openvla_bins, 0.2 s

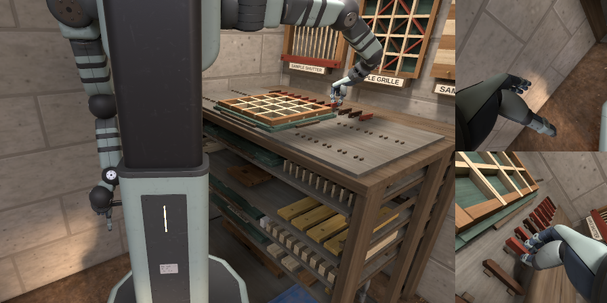R 448 -200 1170, -3 92 40, -58 -34 74, 3, tips 12 31 104, 21 45 106, 4 47 105, -8 34 51. L -442 252 1047, -7 89 46, 50 43 -76, 81, tips 13 10 103, 18 -89 104, 3 -89 105, -11 -90 102. Base. Camera 1150, 3 -92 -40

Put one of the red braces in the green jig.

130 112 120 128 128 128 0 128 128 128 128 128 128 128 128 128 128 128 127 128 128 128 128 128 128 255 128 128 128 128 128 128 128 128 128 128 128 128 128 128 128
